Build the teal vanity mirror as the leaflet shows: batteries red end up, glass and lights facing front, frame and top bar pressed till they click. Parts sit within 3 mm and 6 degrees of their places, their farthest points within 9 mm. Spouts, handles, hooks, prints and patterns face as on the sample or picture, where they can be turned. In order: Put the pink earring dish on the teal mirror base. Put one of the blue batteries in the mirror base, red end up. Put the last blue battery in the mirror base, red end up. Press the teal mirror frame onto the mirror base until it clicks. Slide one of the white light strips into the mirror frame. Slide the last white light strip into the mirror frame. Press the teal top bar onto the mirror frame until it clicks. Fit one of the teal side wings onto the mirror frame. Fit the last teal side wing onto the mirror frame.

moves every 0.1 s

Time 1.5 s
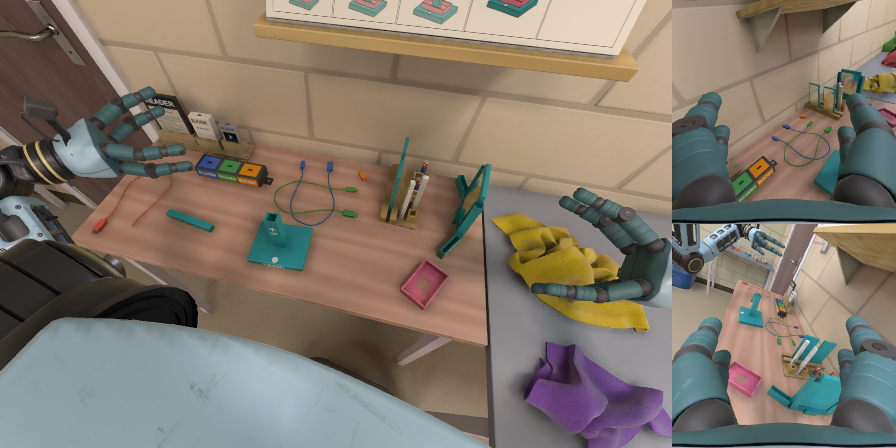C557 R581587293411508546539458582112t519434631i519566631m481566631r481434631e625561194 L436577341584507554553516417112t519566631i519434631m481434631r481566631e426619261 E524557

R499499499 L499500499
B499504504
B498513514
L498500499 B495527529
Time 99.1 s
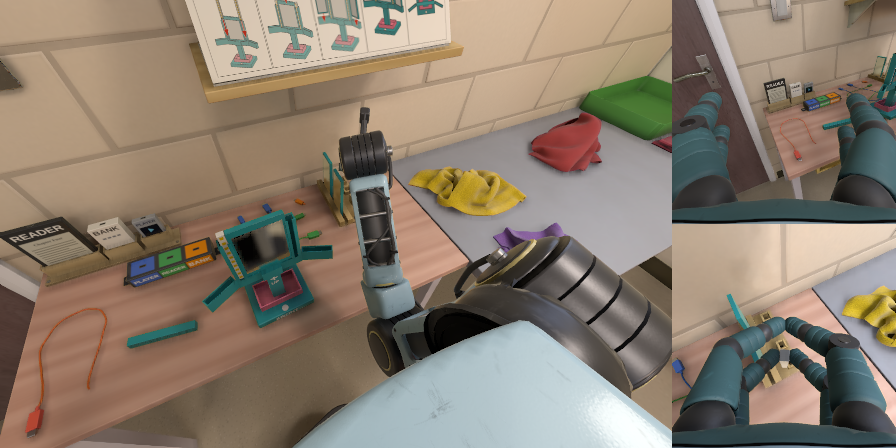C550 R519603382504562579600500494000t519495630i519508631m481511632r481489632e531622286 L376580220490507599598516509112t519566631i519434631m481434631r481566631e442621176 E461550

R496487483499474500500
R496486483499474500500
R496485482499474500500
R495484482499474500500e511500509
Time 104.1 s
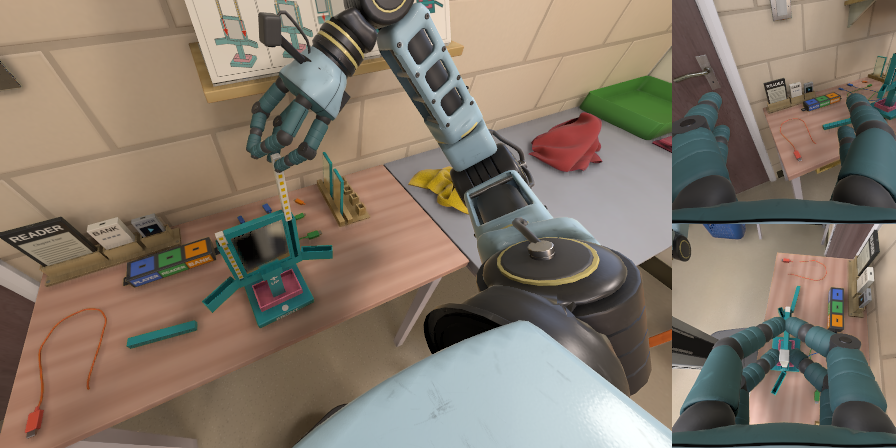C550 R482559327438568462447500585000t519495630i519508630m481511632r481489632e565578333 L376580220490507599598516509112t519566631i519434631m481434631r481566631e442621176 E461550

hold
hold
R501501499
hold
hold
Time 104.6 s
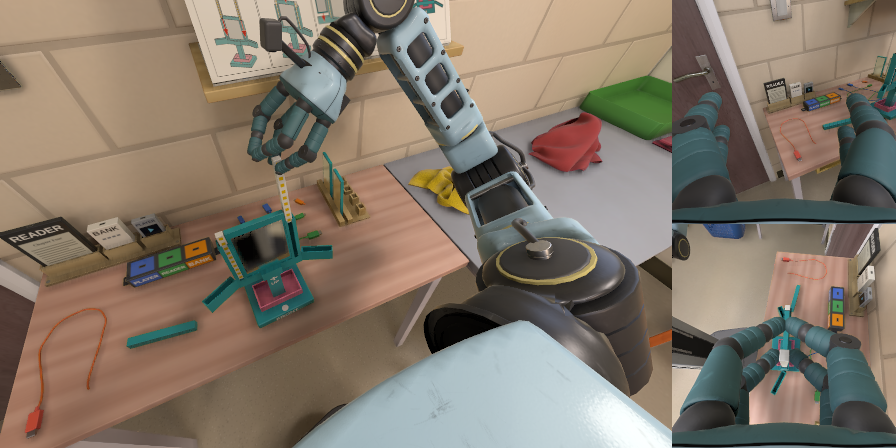C550 R482561327438568462448500585000t519495630i519508630m481511632r481489632e566579333 L376580220490507599598516509112t519566631i519434631m481434631r481566631e442621176 E461550

hold
hold
R501507499
R500515499
R500527499
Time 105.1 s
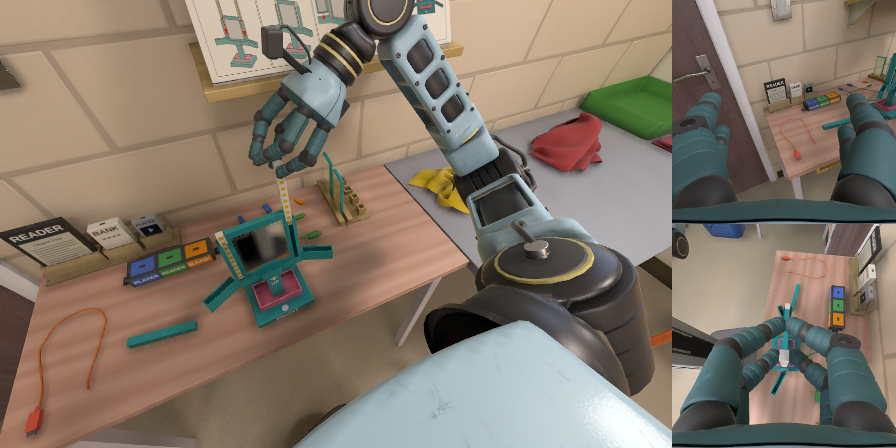C550 R482563327438568462448500585000t519495630i519508630m481511632r481489632e567579333 L376580220490507599598516509112t519566631i519434631m481434631r481566631e442621176 E461550

R501535499501500501500
R501542499
R501544499
R501542499
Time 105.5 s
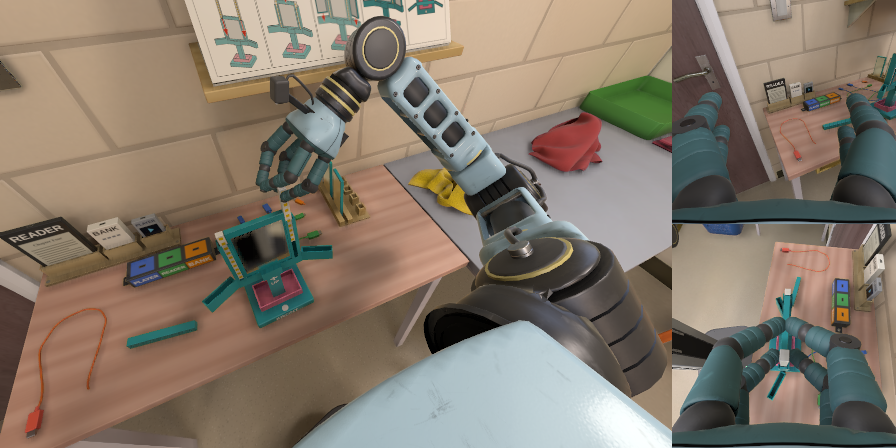C550 R482576327437568462448499585000t519495630i519508630m481512632r481489632e572584328 L376580220490507599598516509112t519566631i519434631m481434631r481566631e442621176 E461550

R501537499
R501529499
R501521499
Rt500498500i500500499m500497498r500503498
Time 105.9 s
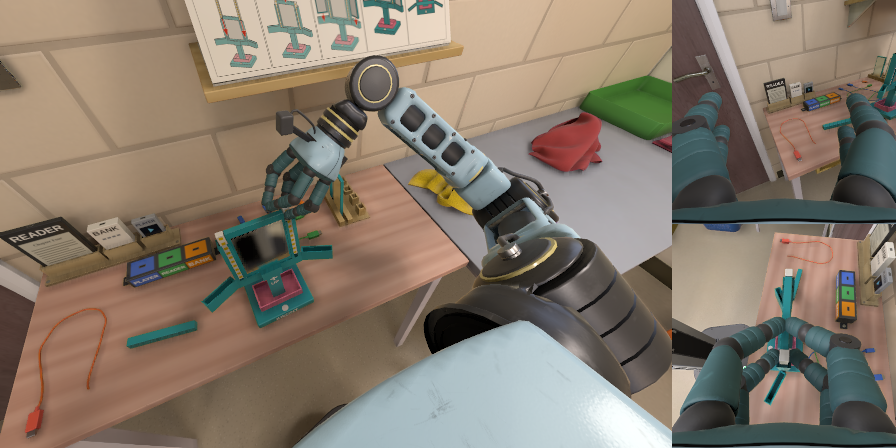C550 R482585327437568462448499585000t519495630i519508630m481511632r481489632e576588325 L376580220490507599598516509112t519566631i519434631m481434631r481566631e442621176 E461550

Rt500491501i500507500m500503499r500496499
R500501500t500487501i500511501m500507500r500492500
Rt500488501m500508500r500491500
Ri500507501
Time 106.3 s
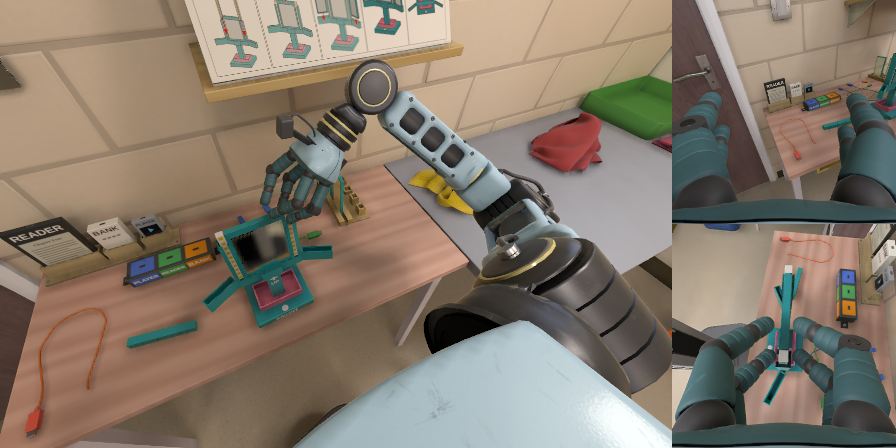C550 R482586327437568462448499585016t519484631i519516631m481516631r481483631e577588324 L376580220490507599598516509112t519566631i519434631m481434631r481566631e442621176 E461550

Rm500503500r500497500
hold
hold
R504493501
R507487501
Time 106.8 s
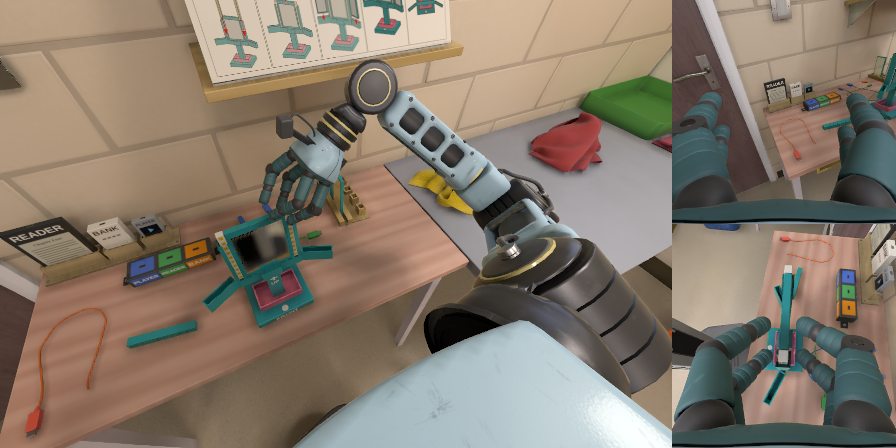C550 R482585327437568462448499585022t519480631i519519631m481519631r481480631e577588324 L376580220490507599598516509112t519566631i519434631m481434631r481566631e442621176 E461550

R510478497500501500500
R511472490
R509472479
R507475470
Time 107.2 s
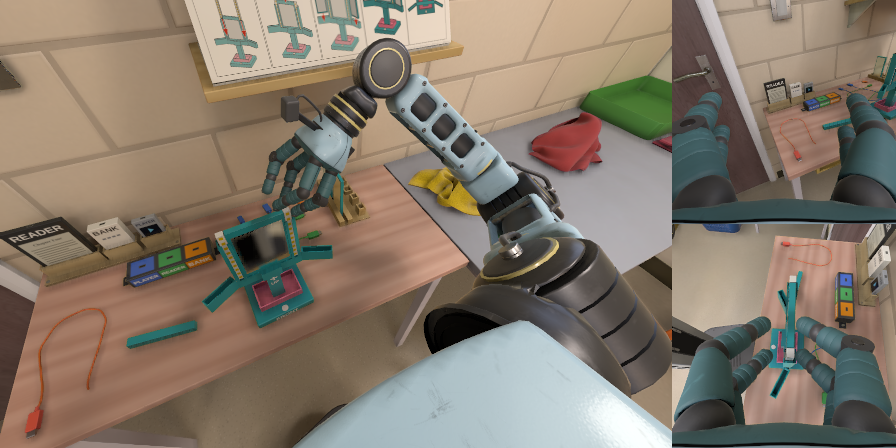C550 R484579326437568463448499586022t519480631i519519631m481519631r481480631e578585325 L376580220490507599598516509112t519566631i519434631m481434631r481566631e442621175 E461550

R503482467
R501487469
R500493479
hold
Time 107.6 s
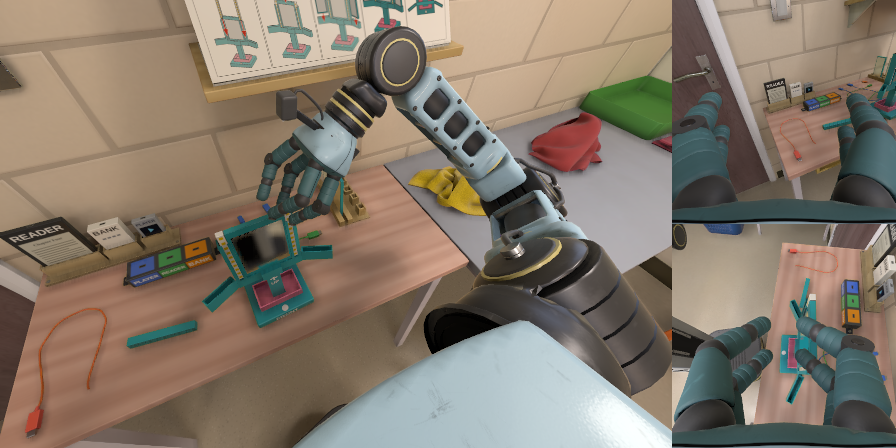C550 R485573316437568463449499586022t519480631i519519631m481519631r481480631e578584326 L376580220490507599598516509112t519566631i519434631m481434631r481566631e442621176 E461550

hold
R501499498
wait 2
R501498499 L501498499
R501494499e498495500 L501494499e500494500
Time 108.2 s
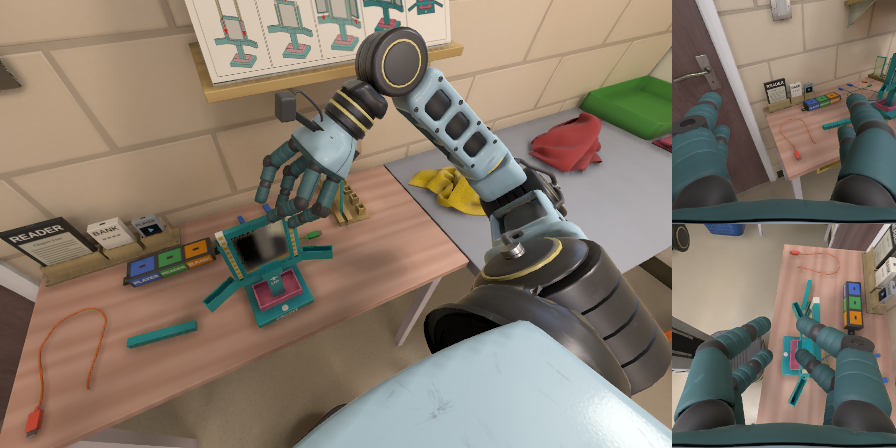C550 R485573315437568463448499586022t519480631i519519631m481519631r481480631e578584326 L376580220490507599598516509112t519566631i519434631m481434631r481566631e442621176 E461550

R501488499e498489500 L501488499e500488500
R501480499e499481500 L501480499e500480500
R501473499e499475501 L501473499e499475500
R501467499e497470503 L501466499e497471499
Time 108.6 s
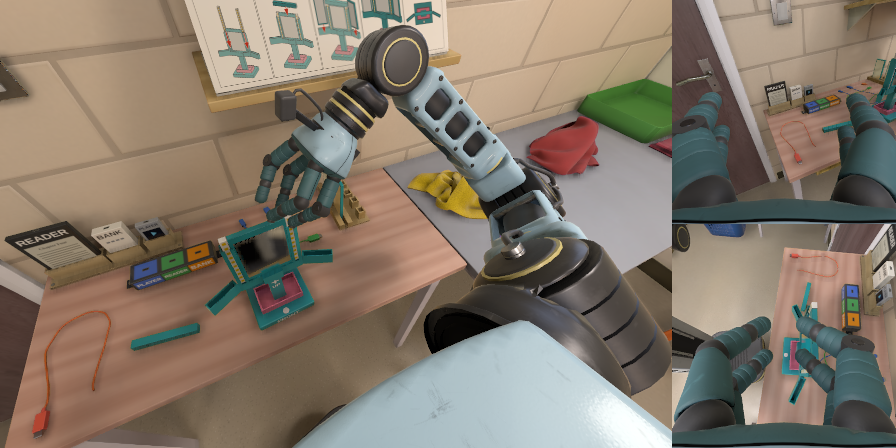C550 R485573315437568463448499586022t519480631i519519631m481519631r481480631e578583326 L376579220490507599598516509112t519566631i519434631m481434631r481566631e442620175 E461550

R500465499e497468503 L500465499e497470499
R500467499e498469502 L500467499e498470499
R500469499e499470501 L500469499e499471500
R501472499e500471500 L501472499e501471500
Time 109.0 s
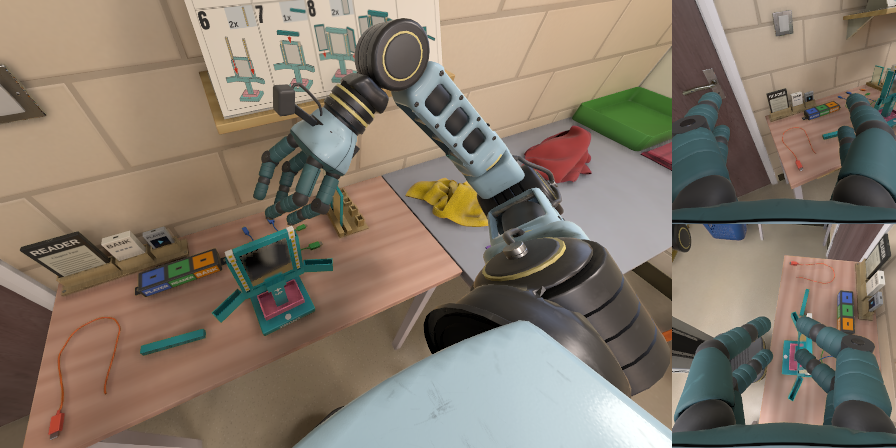C550 R485571315437568463448499586022t519480631i519519631m481519631r481480631e577583327 L376578220490507599598516509112t519566631i519434631m481434631r481566631e441621175 E461550

R501471499e500471500 L501471499e501471500
R501471499e500471500 L501471500e501471500
R501470499e499470501 L501470500e500471500
R501471499e500471500 L501472499e500472501
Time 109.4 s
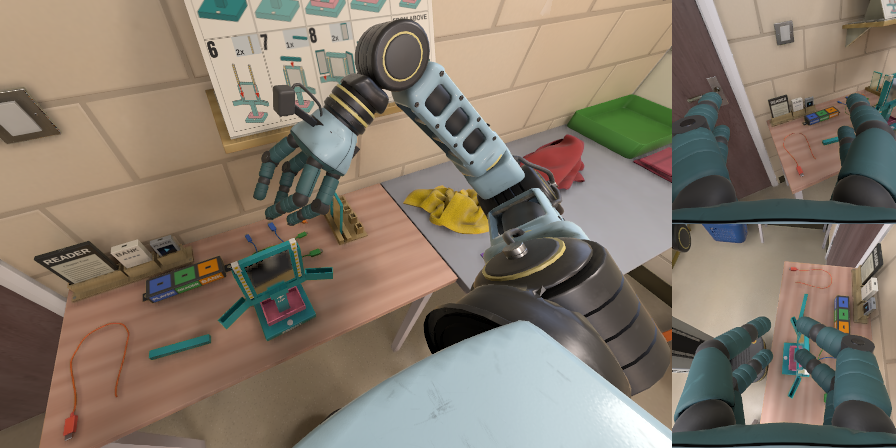C550 R485571315437568463448499586022t519480631i519519631m481519631r481480631e577583327 L376578220490507599598516509112t519566631i519434631m481434631r481566631e441621175 E461550

R501472499e500472500 L501472499e500472500
R501472499e500472500 L501472499e500472500
R501472499e500472500 L501472499e501472500
R501472499e500472500 L501472499e501472500
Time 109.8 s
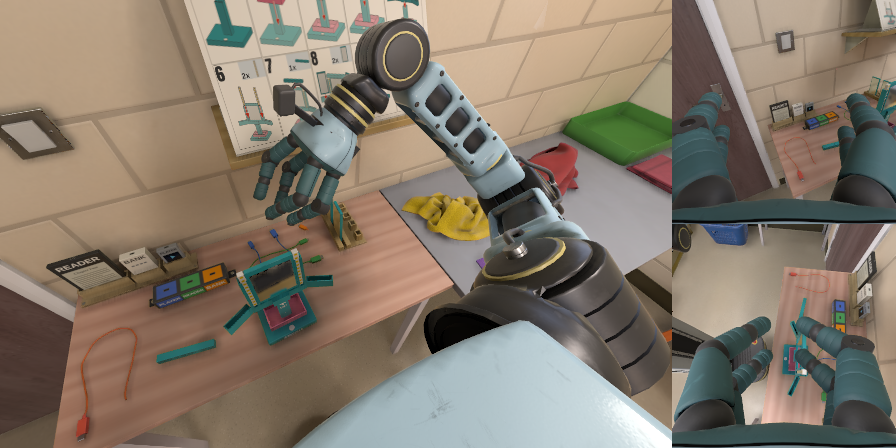C550 R485571315437568463448499586022t519480631i519519631m481519631r481480631e577583327 L376578220490507599598516509112t519566631i519434631m481434631r481566631e441621175 E461550

R501472500e499472500 L501472499e500472500
R501473499e500473500 L501472499e500472501
R501473499e500473499 L501473499e501472501
R501477499e502474498 L501477499e504472502
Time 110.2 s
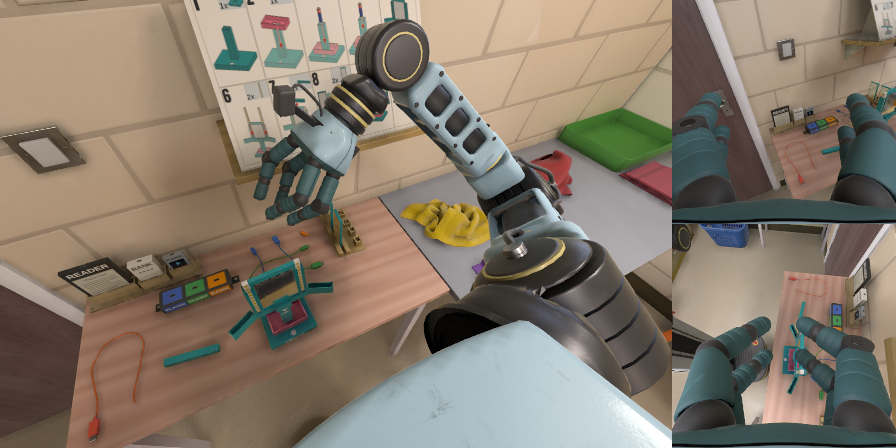C550 R485572315437568463448499586022t519480631i519519631m481519631r481480631e577583327 L376578220490507599598516509112t519566631i519434631m481434631r481566631e441621175 E461550

R501482499e502479498 L501483499e504478502
L501490499
hold
hold
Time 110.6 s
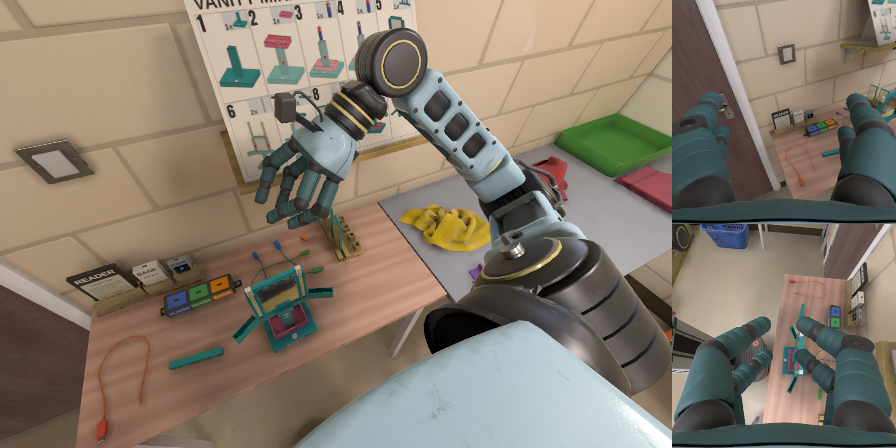C550 R485573315437568463448499586022t519480631i519519631m481519631r481480631e578584326 L376580220490507599598516509112t519566631i519434631m481434631r481566631e442621176 E461550

hold
B500501500
B502509500
B506523500
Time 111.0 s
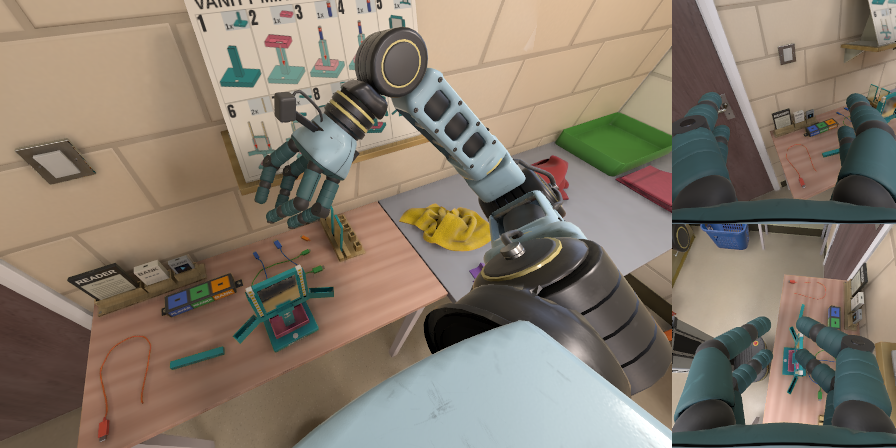C550 R484573315437568463448499586022t519480631i519519631m481519631r481480631e577584326 L375579220489507599598516509112t519566631i519434631m481434631r481566631e441621175 E461550

B510538500
B513549501
B514555501
B515556501
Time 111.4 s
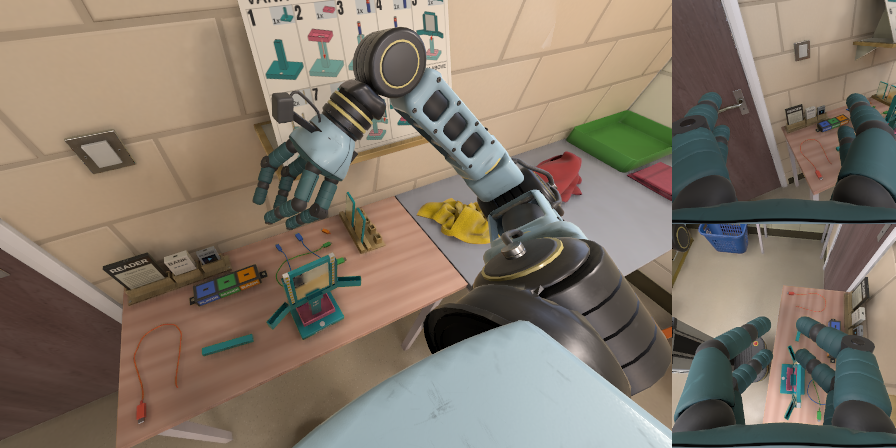C550 R484573315437568463448499586022t519480631i519519631m481519631r481480631e577584326 L375580219489507599598516509112t519566631i519434631m481434631r481566631e442621175 E461550

B514551500
B511542500
B507528500
B503513501
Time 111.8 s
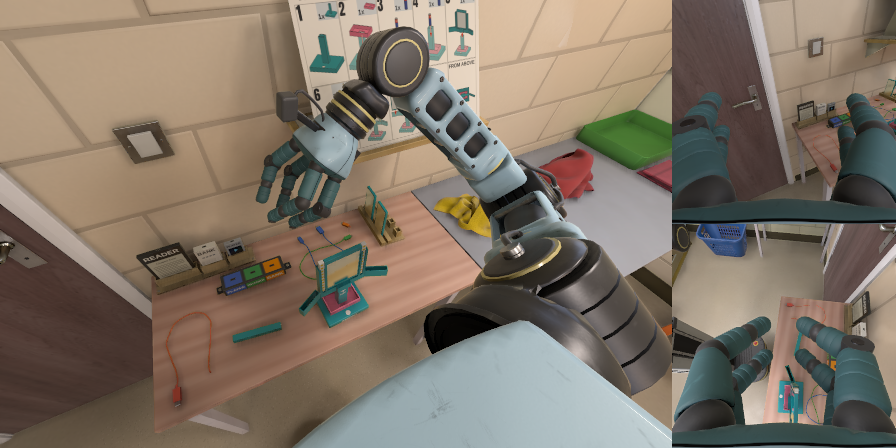C550 R486573316437569463448499586022t519480631i519519631m481519631r481480631e581584327 L377580220490507599598515509112t519566631i519434631m481434631r481566631e445621177 E461550

hold
hold
hold
hold
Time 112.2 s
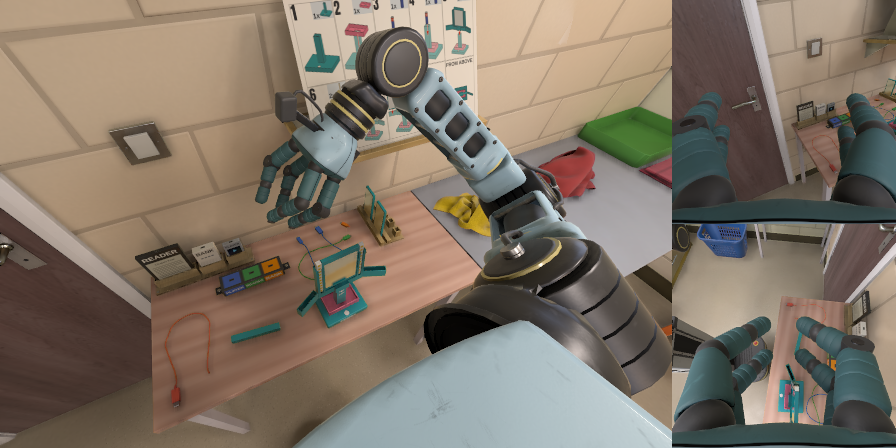C550 R485573315437568463448499586022t519480631i519519631m481519631r481480631e577584325 L376579220490507599598516509112t519566631i519434631m481434631r481566631e441621175 E461550

hold
hold
hold
hold
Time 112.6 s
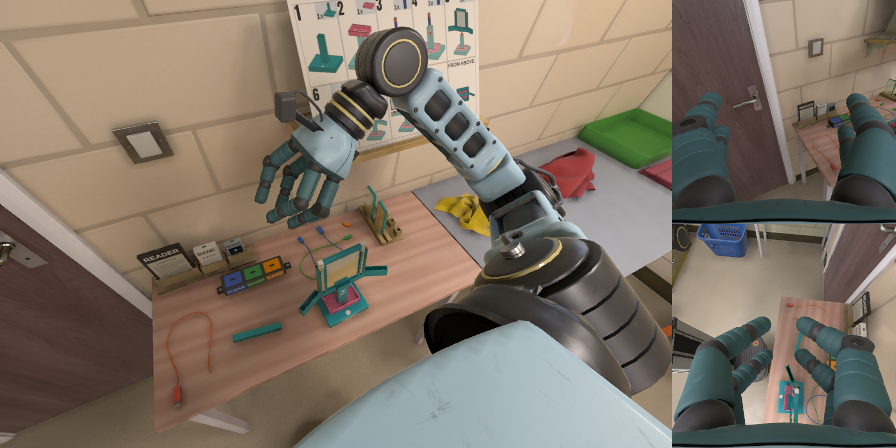C550 R485573315437568463448499586022t519480631i519519631m481519631r481480631e578584326 L376580220490507599598516509112t519566631i519434631m481434631r481566631e442621176 E461550

hold
hold
hold
hold
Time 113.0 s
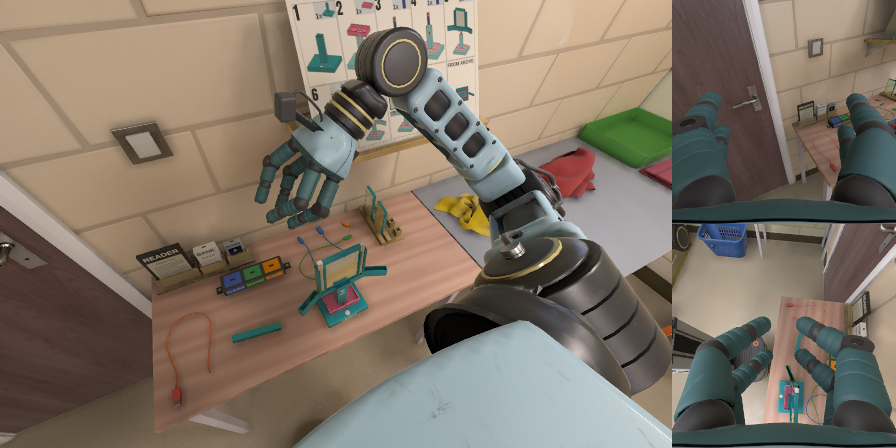C550 R485573315437568463448499586022t519480631i519519631m481519631r481480631e578584326 L376580220490507599598516509112t519566631i519434631m481434631r481566631e442621176 E461550

hold
R499506499501501499500t500493500i500508500m500507500r500493500
R497513499
R494523499502502497500
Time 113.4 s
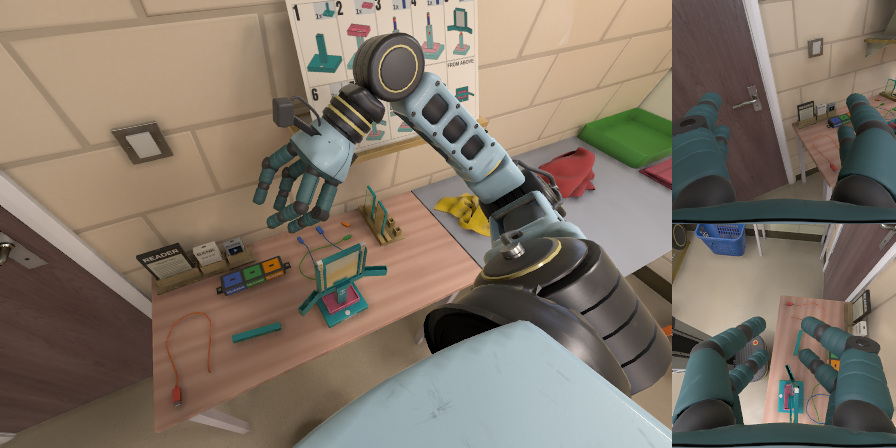C550 R484575315437569464449499586034t519475631i519525631m481525631r481475631e578584326 L376580220490507599598516509112t519566631i519434631m481434631r481566631e442621176 E461550

R491531499502503496500
R488542499503504495500i500501500
R486550499504505494500
R484558498505506492500
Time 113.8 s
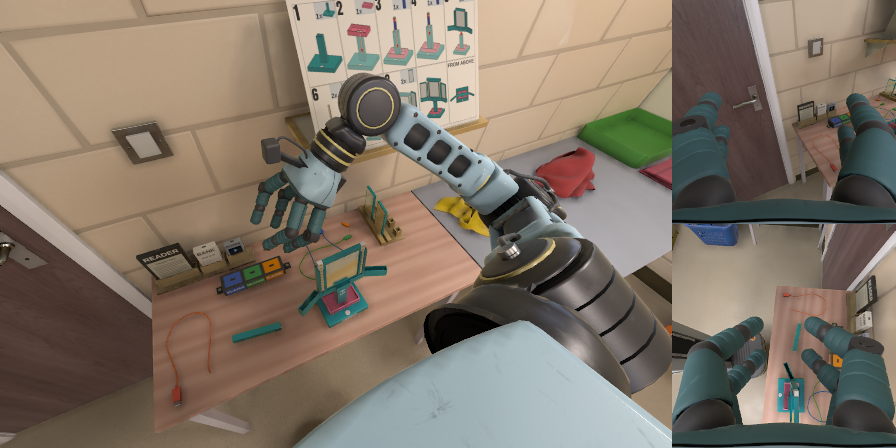C550 R480588316440573468452500588037t519474631i519527631m481526631r481473631e578587324 L376580220490507599598516509112t519566631i519434631m481434631r481566631e442621176 E461550

R482562498505506491500
R481565498505506490500
R480566498506506490500
R480566499506505489500
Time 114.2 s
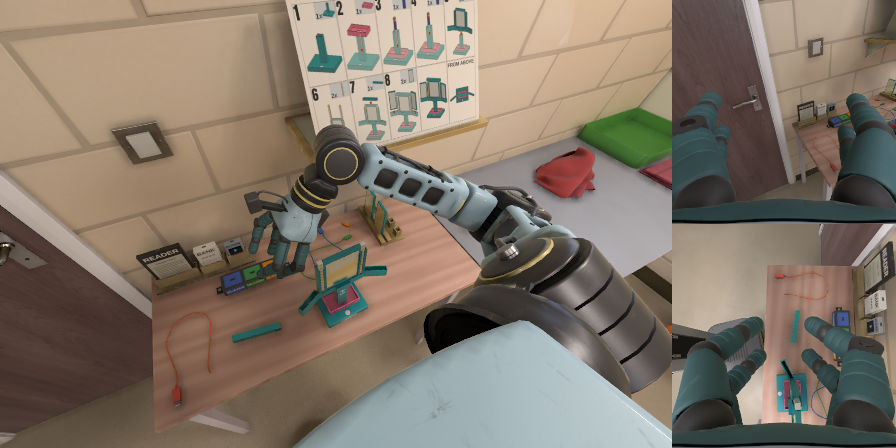C550 R474609315446581475458500591037t519474631i519527631m481526631r481473631e575592323 L376580220489507599598516509112t519566631i519434631m481434631r481566631e442621176 E461550

R480567498506505489500
R480567498506505488500
R480567498506505487500
R480567498506504487500
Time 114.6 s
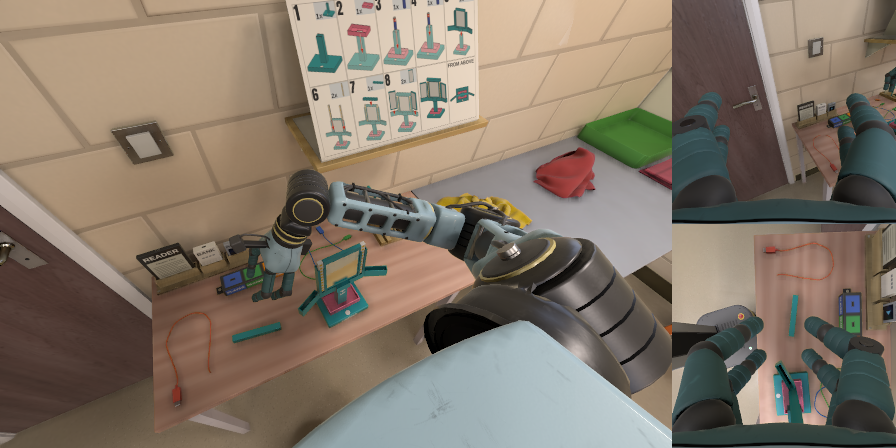C550 R468630315456588482462500593037t519474631i519527631m481526631r481473631e567599321 L376580220489507599598516509112t519566631i519434631m481434631r481566631e442621176 E461550

R480567499506504486500
R480567499506504486500
R480567499506504486500
R480567499506504486500
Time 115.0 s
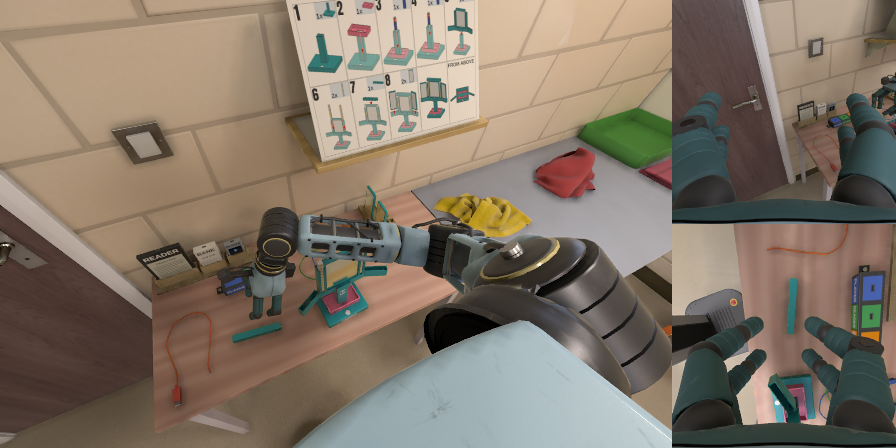C550 R461651316469594488466501594037t519474631i519527631m481526631r481473631e556606319 L376580220489507599598516509112t519566631i519434631m481434631r481566631e442621176 E461550

R480567499506504485500
R480566499506503485500
R480564499506503485500
R482558500506503487500
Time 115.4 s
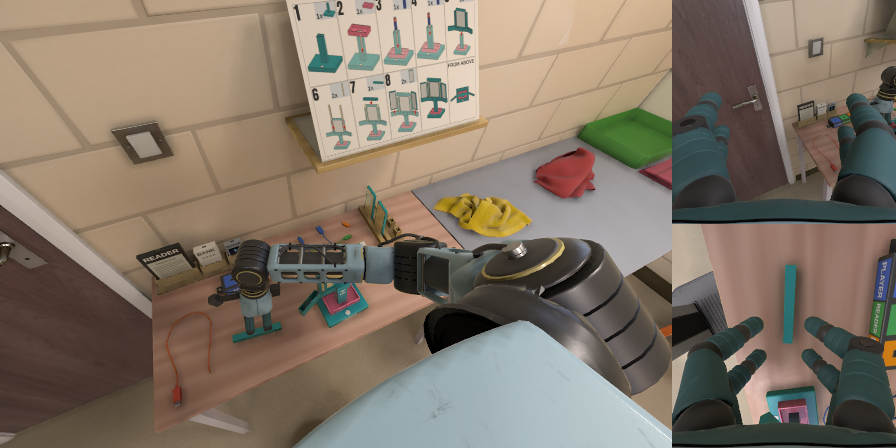C550 R455671316485599494469501595037t519474631i519527631m481526631r481473631e542610314 L376580220489507599598516509112t519566631i519434631m481434631r481566631e442621176 E461550

R484552500505503488500
R487544500505502490500
R489538499504502491500
R491529500503501493500
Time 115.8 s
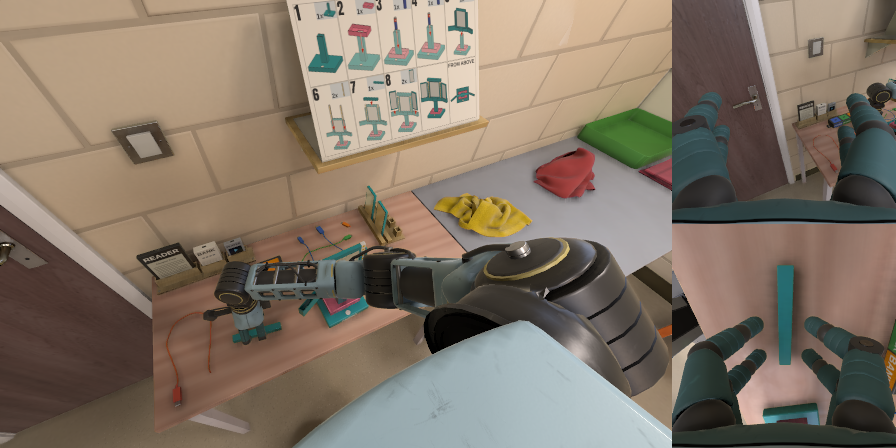C550 R451686316496600498472500596037t519474631i519527631m481526631r481473631e528611309 L376580220489507599598516509112t519566631i519434631m481434631r481566631e443621176 E461550

R494522500502501495500
R497513500
hold
hold
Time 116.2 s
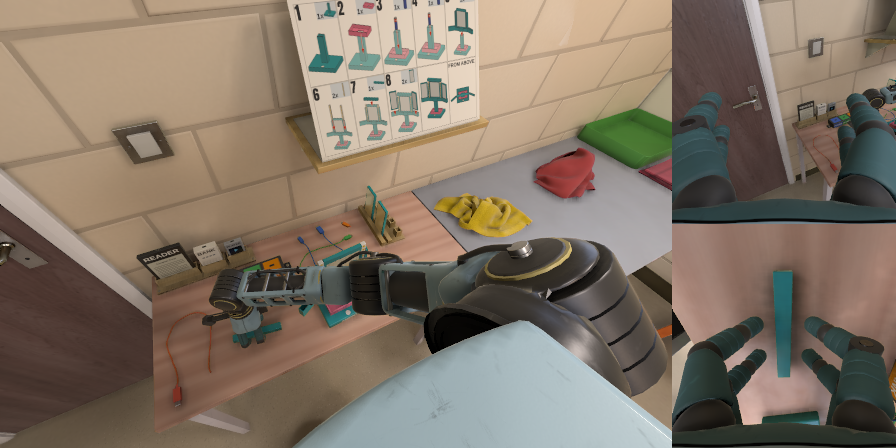C550 R450690316500600500472500596037t519473631i519527631m481526631r481473631e522611306 L376580220490507599598516509112t519566631i519434631m481434631r481566631e443621176 E461550

hold
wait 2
R501503500t500504499i500494499m500494499r500506499
R502507500t500513496i500481494m500480494r500520494
R503510500t500506499i500491498m500491498r500509498
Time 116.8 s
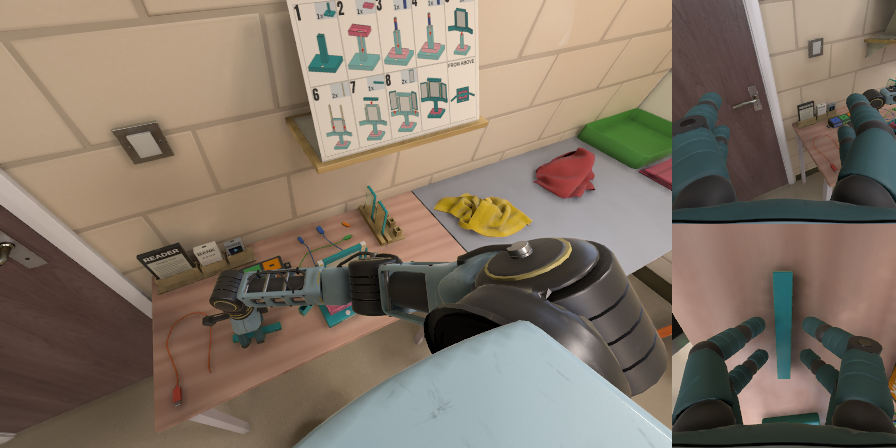C550 R450691316500600500472500596028t519478630i519522630m481521630r481478630e522611305 L376580220490507599598516509112t519566631i519434631m481434631r481566631e443621176 E461550

R503511500501500499500t500515495i500479492m500479492r500521492
R503510501t500495502i500507503m500508503r500492503
R502508501t500501502i500501503m500502503r500499503
R503507501500500500500t500499501i500500501m500499501r500502501
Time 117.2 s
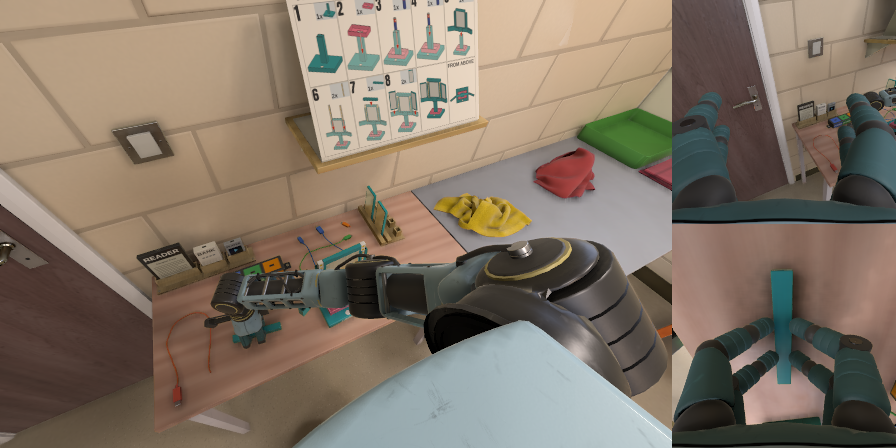C550 R450693316501600501472500596016t519482630i519514629m481514629r481486629e520611305 L376580220490507599598516509112t519566631i519434631m481434631r481566631e442621176 E461550

R502507501t500503499r500503500
hold
R502506501t500502499i500496498m500495498r500503499
Rt500503499i500495498m500494498r500505499
Ri500494498m500493498r500507499
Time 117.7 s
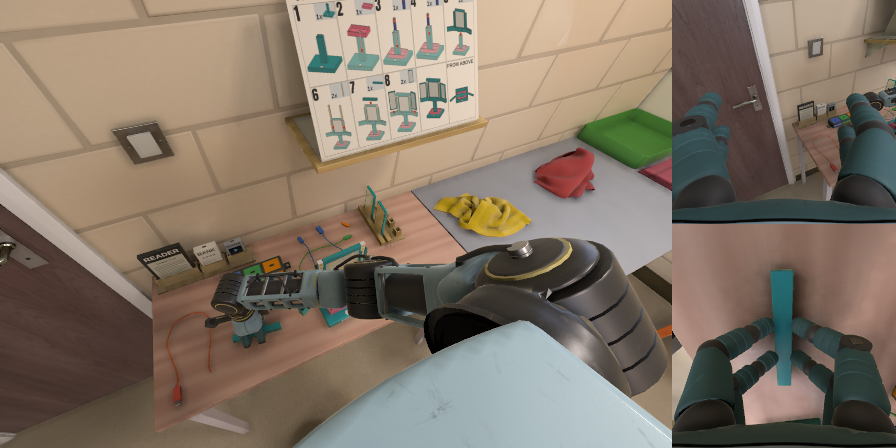C550 R450694316501600500473500596013t519485629i519514629m481514629r481487628e520611305 L376580220490507599598516509112t519566631i519434631m481434631r481566631e442621176 E461550

Rt500504499i500493498m500492497r500508499
Rt500505498i500491497m500490496r500509498
R503502501i500490496m500489496r500510497
R503497501t500506498i500489496m500488496r500511497
R504491502500500500500t500507498i500488495m500487495r500512496
R504486504501500499500t500506498i500489496m500488495r500510497
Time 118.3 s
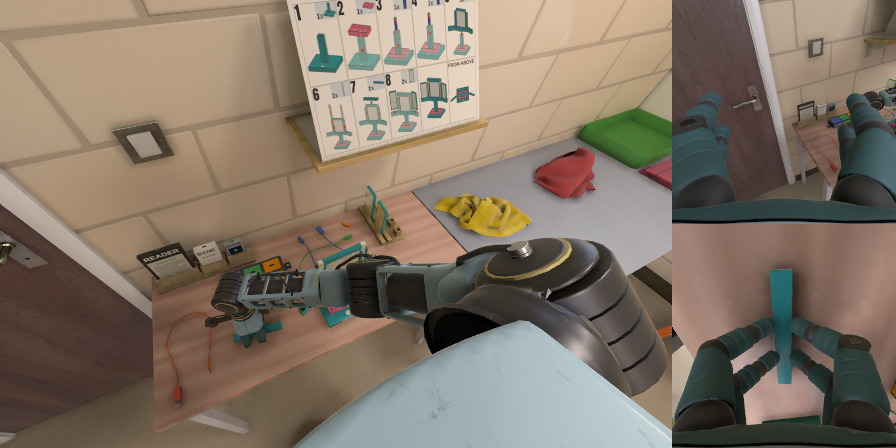C550 R451693316501600500473500596012t519485629i519513629m481513629r481488628e521611305 L376580220490507599598516509112t519566631i519434631m481434631r481566631e443621176 E461550

R505483505501499499500t500502500i500496499m500495498r500503500
R506483505501499498500t500501500i500499500m500499500r500499501
R504488504
R503493502t500503499i500496499m500496499r500505499
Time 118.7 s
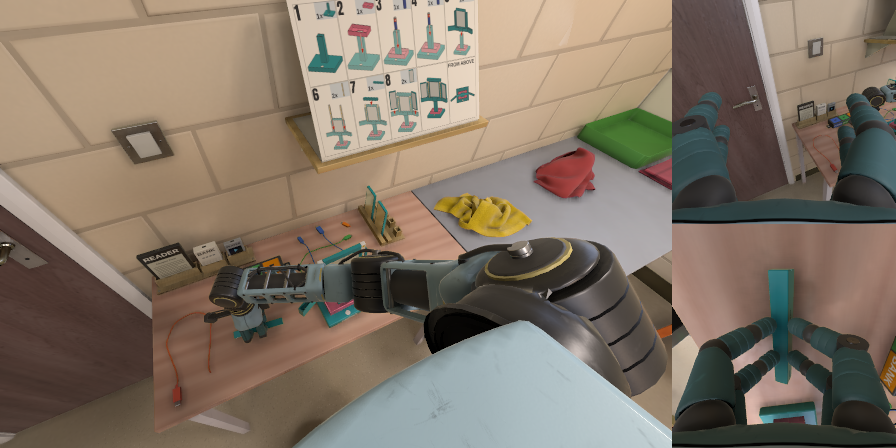C550 R452688318503600501472500596009t519486629i519511629m481511629r481488629e523611307 L376580220490507599598516509112t519566631i519434631m481434631r481566631e442621176 E461550

Rt500504499i500494498m500494498r500507498
Rt500505499i500493498m500493498r500508498
Rt500496502i500505503m500506503r500495503
Rt500501500i500499500m500499500r500502500
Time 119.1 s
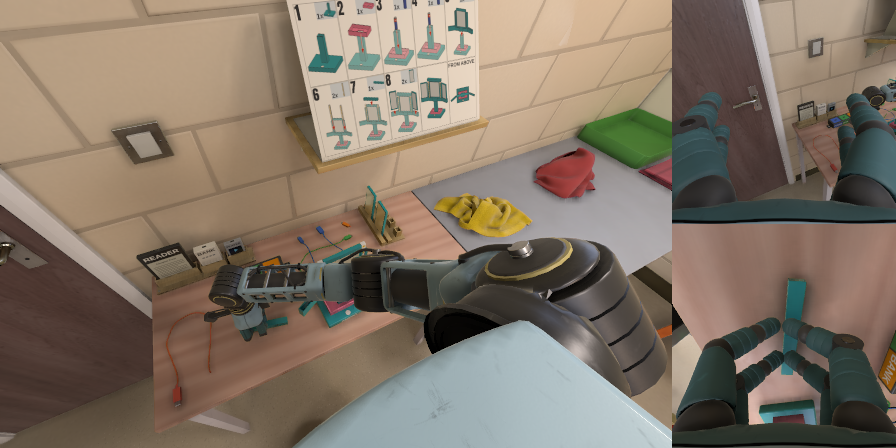C550 R452688318503600501472500596004t519488630i519508628m481509629r481491629e523611307 L376580220490507599598516509112t519566631i519434631m481434631r481566631e443621176 E461550

Rt500512494i500483491m500482490r500519490
Rt500500501i500503501m500503501r500498501
Rt500504499i500493498m500492497r500508497
R501499500t500499500i500498499m500496498r500504498
R502499501t500493501i500508502m500506501r500494501
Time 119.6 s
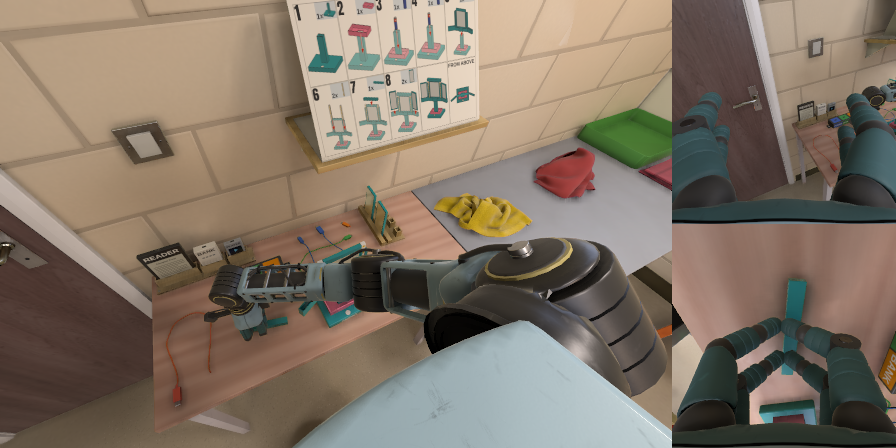C550 R452688318503600501472500596000t519491629i519504628m481506628r481494628e523611307 L376580220490507599598516509112t519566631i519434631m481434631r481566631e443621176 E461550

R503499502500501501500t500484502i500520503m500518503r500482502
R504501503500502501500t500484503i500522504m500520503r500480503
R505503504499503502500t500489501r500484502
R505504505499504502500
